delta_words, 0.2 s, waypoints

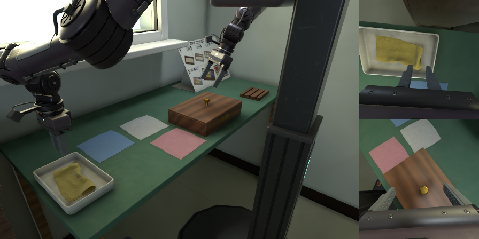R 122 298 963, -44 88 -15, -32 0 95, 110. L -355 393 587, 0 100 0, -76 0 64, 30. Base. Camera 482, 0 45 89, 100 0 0

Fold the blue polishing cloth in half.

R near 1 tipaway 0 L right 3 up 1 away 10 cw 8 open 3 B500500500
